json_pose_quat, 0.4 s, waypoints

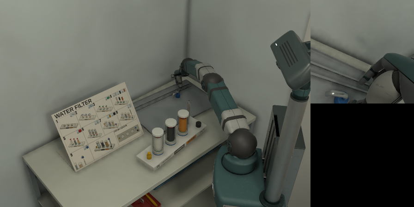R 386 -717 85, -1 1 -100, 40 -92 -1, 22, tips 15 21 124, 15 73 125, 7 44 74. Base. Camera 204 1141 1378, 14 -78 -61, -99 -16 -1
{"arm": {"position": [0.386, -0.717, 0.085], "rotation": [0.006, -0.979, -0.203, 0.002], "gripper": 0.022, "thumb": [0.015, 0.021, 0.124], "index": [0.015, 0.073, 0.125], "middle": [0.007, 0.044, 0.074]}, "base": [0.000, 0.000, 0.000]}

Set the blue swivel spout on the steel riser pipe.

{"arm": {"position": [0.387, -0.716, 0.028], "rotation": [0.002, -0.979, -0.203, 0.002], "gripper": 0.021, "thumb": [0.016, 0.022, 0.124]}}
